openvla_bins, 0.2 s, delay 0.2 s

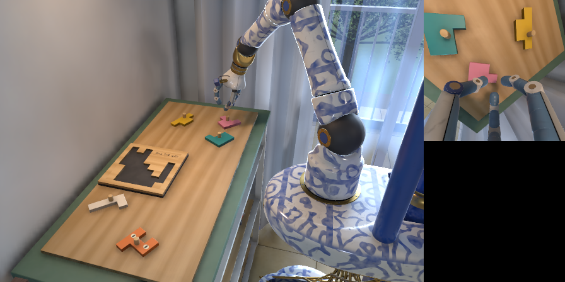R 51 -142 1350, -28 73 63, -15 -68 72, 28, tips 0 -22 146, 19 11 146, -19 11 146. Base. Camera 729, -2 -83 -56

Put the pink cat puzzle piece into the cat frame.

130 130 128 128 128 128 51 128 128 128 128 128 128 128 128 128 128 128 128
